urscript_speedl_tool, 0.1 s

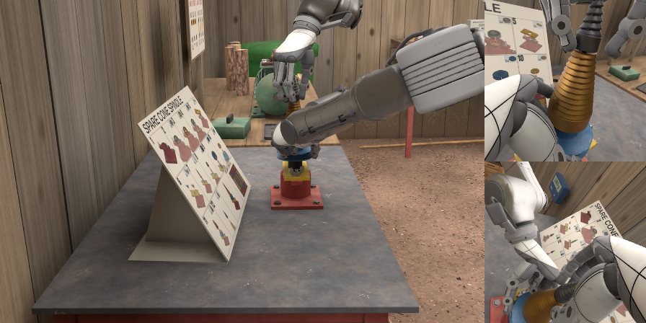R 115 223 1254, 0 100 1, -68 1 -73, 30, tips 15 27 134, 25 74 135, 6 74 135, -11 44 71. L 120 352 1247, 25 69 68, 91 6 -40, 42, tips 13 -14 133, 27 -96 135, 7 -49 67, -11 -47 60. Base. Camera 474, -1 29 96, 100 3 0

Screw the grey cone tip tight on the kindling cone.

speedl(in_tool([-0.008, 0.006, -0.004, -0.02, -0.01, -0.86]), a=5) # right
rq_move(181) # right
set_thumb([0.000, 0.000, 0.000]) # right
set_index([0.000, 0.000, 0.000]) # right
set_middle([0.000, 0.000, 0.000]) # right
set_ring([0.000, 0.000, 0.000]) # right
speedl(in_tool([-0.004, 0.001, -0.004, 0.00, 0.00, 0.00]), a=5) # left
rq_move(187) # left
set_thumb([0.000, 0.000, 0.000]) # left
set_index([0.000, 0.000, 0.000]) # left
set_middle([0.000, 0.000, 0.000]) # left
set_ring([0.000, 0.000, 0.000]) # left
set_base([0.000, 0.000, 0.00])
